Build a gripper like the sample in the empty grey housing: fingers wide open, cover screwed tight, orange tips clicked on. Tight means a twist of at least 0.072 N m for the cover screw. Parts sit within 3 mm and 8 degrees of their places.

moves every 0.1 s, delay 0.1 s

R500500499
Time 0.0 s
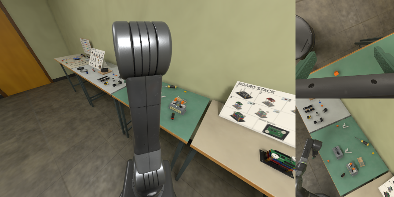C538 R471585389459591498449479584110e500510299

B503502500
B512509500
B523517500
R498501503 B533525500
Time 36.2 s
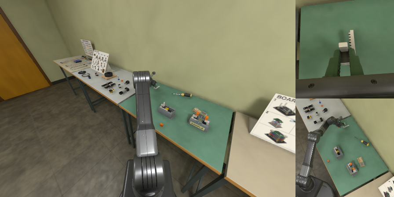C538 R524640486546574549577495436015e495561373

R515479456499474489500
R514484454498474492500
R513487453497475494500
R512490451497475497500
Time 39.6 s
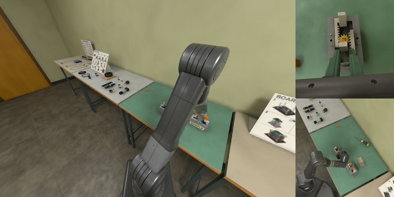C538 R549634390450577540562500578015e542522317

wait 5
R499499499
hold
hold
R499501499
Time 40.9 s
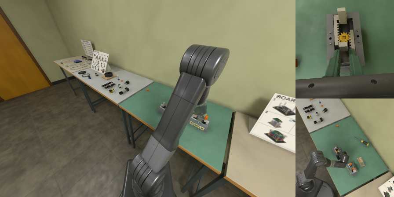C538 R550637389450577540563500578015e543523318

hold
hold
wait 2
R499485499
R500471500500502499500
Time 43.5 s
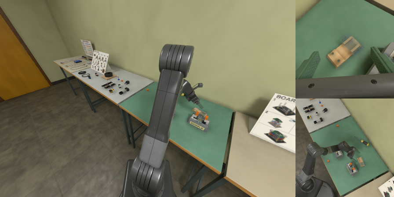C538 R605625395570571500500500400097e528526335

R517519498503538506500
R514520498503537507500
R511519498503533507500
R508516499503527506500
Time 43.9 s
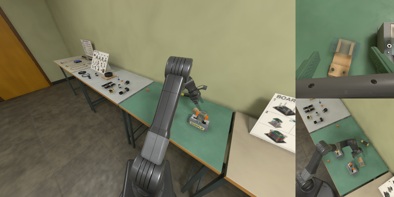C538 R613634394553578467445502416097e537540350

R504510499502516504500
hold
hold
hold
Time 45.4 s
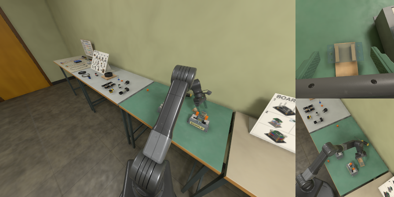C538 R619644391537582457425499434097e545550355

R503509493
R502504496
R500500498
hold
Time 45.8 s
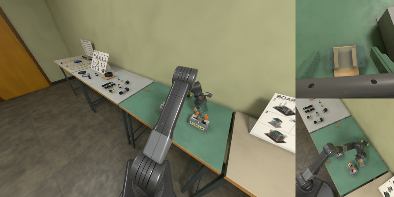C538 R620647389538582457425499434097e547551355

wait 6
R499499499500500499460
R499499499500500499460
R498499499500500500460
hold
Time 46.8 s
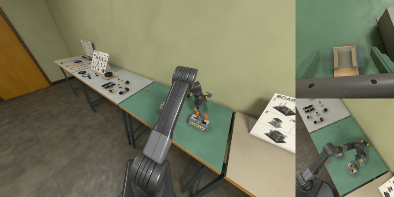C538 R620647389538582457425500434097e547551355

hold
R500499499501500500460
R500499499501500500490
R499499499500500500490
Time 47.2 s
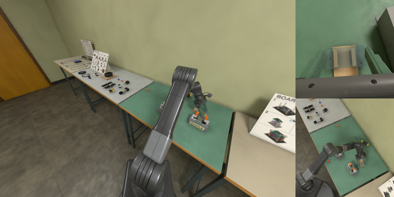C538 R620647389538582457425500434075e547551355

R498493500500497499490
R498483500500493497500
R496474500499485495500
R490470502498474493500
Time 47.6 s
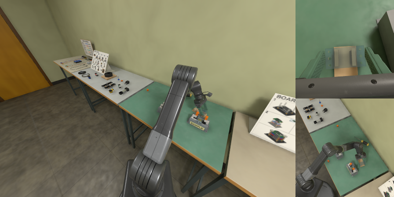C538 R620644389542581459429501430075e545548353

R484471504497466492500
R479475505497464493500
R477480505497463494500
R475483506497463495500
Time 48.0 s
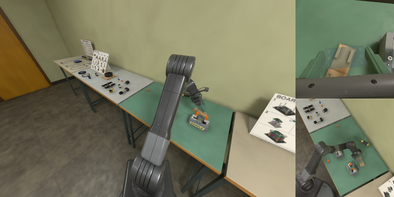C538 R614632391564574481468503405075e535534343

R472486506497463497500
R469487506498463498500
R467488506498462499500
R465489505498462500500
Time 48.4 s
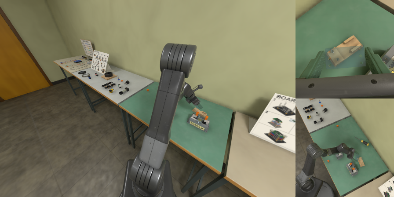C538 R602626394569570516523499403075e528522328

R464491505498462501500
R464493505497463502500
R468494504497467502500
R475495503498474501500
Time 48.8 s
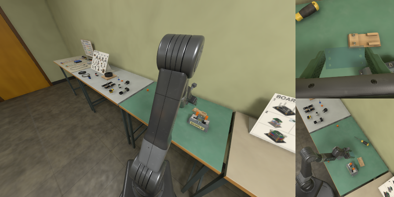C538 R586622397550572548572496431075e524516314

R480496502499478500500
R482497502500480499500
R475497503500475499500
R466497503500468498500
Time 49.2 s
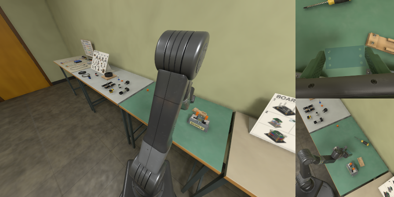C538 R576621398530574561592494461075e523514309

R462497501499464499500
R461498501498462500500
R462501499496462500500
R463503498495462500500
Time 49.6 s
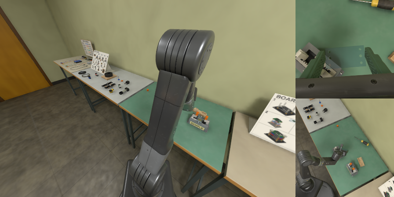C538 R560620399498574567599492512075e524513306

R465505497494463500500
R467507497493463500500
R475515497493470500500
R486525497494480500500
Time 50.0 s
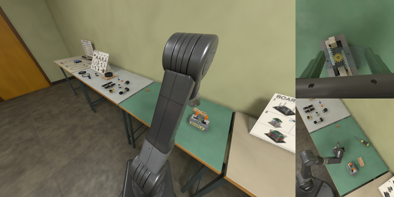C538 R543623397462580546573496568075e531517313

R493529498497489501500
R497528499
R499519499
hold
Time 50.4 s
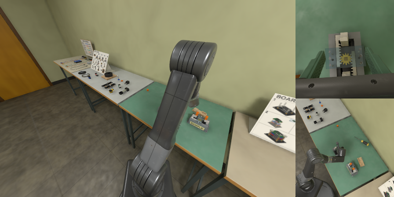C538 R540634397455582537562499578075e536521320

hold
R500502499
R501505499
R501506499
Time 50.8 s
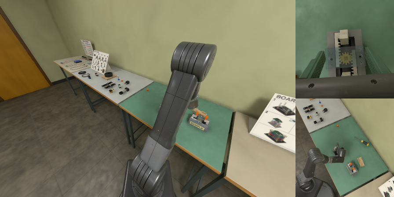C538 R541636397456582537563499578075e537521321

R500505499
R499503499499500499500
hold
hold
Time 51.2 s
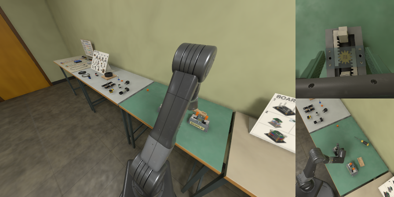C538 R541638397456582536563500578075e538522322

R499499499501500500511
hold
hold
hold
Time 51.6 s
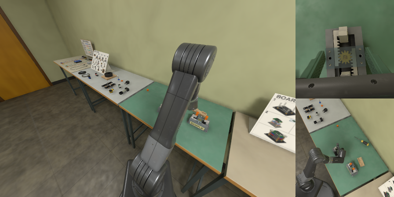C538 R541638397456582537563499578075e537522322

hold
hold
hold
hold
R500489501502504499500
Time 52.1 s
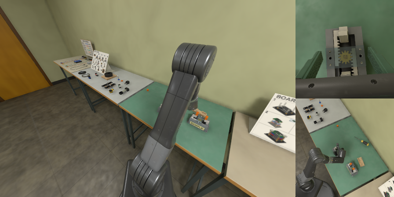C538 R541638396456582537563499578086e537522322

R503477502506509498500
R509468504511518496500
R518464506514526495460
R527469506514531493460
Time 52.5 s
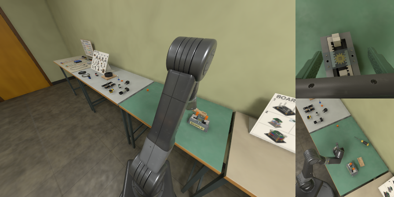C538 R544628398468578554577488563086e532518315

R536478506511534493460
R542488505506535493500
R545495503501536494460
R543501501498537497474
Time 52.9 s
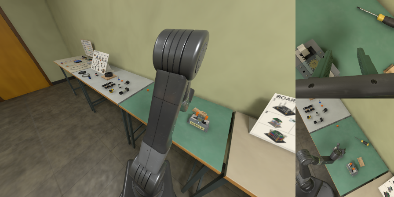C538 R563620401513571569596473510046e521513308

R540505499495537499500
R538508498495536500500
R538508499496535500500
R539510499495535501500
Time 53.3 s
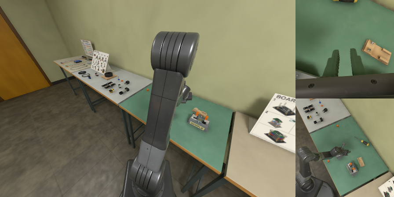C538 R578622401542575552590473467020e521515313

R537513499493536505500
R532516498493535510500
R528518497494533514500
R525519497496531518500
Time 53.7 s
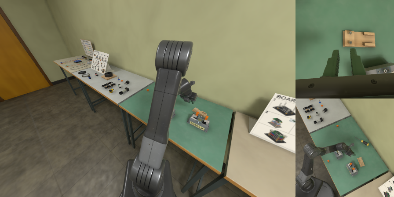C538 R594629400552583519565476428020e524521327

R521520499497529522500
R518521500499526525500
R515522501502523526500
R511521501502519523500
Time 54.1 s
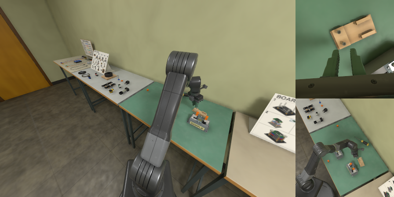C538 R603638400524597500536491407020e535531339

R506520500502513519500
R501518500501507512500
R500514499
R499507499
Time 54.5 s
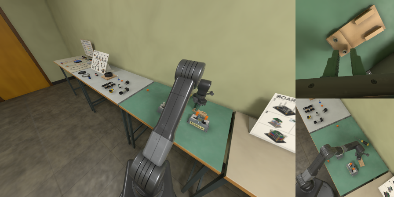C538 R605647400500600499520500402020e547540345

R499501499
hold
hold
R499499499500500500480
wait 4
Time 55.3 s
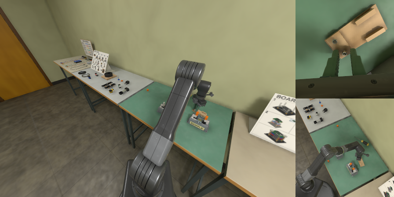C538 R605648400500600499520500402020e548541345

hold
R499495500
R499488500501500499500
R493479500502497499500
